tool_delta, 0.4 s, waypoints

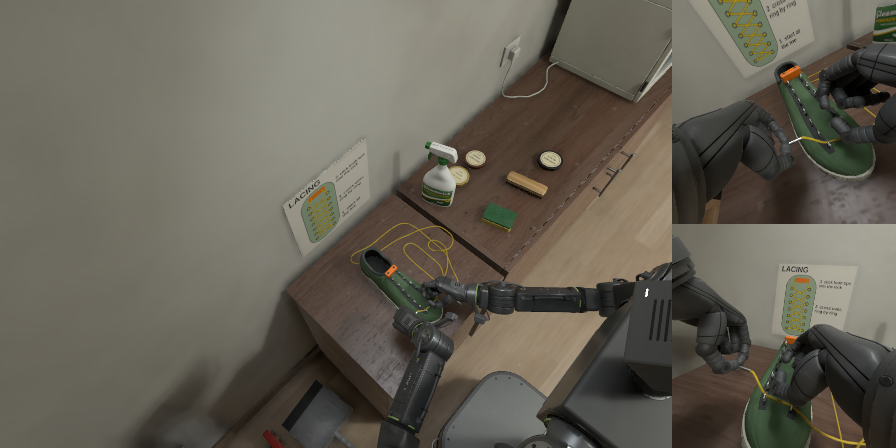R 125 1196 435, -74 65 -16, -57 -49 66, 5, tips 14 27 90, 15 52 92, 5 37 63, -8 34 56, -18 33 50. L 85 1208 389, 16 96 24, 74 5 -67, 0, tips 15 -32 90, 16 -44 92, 6 -37 57, -8 -35 51, -18 -34 46. Base. Camera 1295, -9 86 50, 99 10 0

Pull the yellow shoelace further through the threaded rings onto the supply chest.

R517493514501501497499t500500500i500499500m500500500r500500500l500500500 L500500500500500500500t501498499i501503498m500500500r500500500l500500499 B500500500
